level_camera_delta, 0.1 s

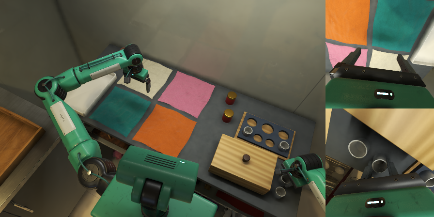R 545 1096 327, 0 100 0, -29 0 96, 41. L -133 945 756, 0 100 0, -88 0 48, 110. Base. Camera 1132, -1 84 55, 100 1 0

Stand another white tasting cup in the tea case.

R500480500500500500494 L500500500500500500500
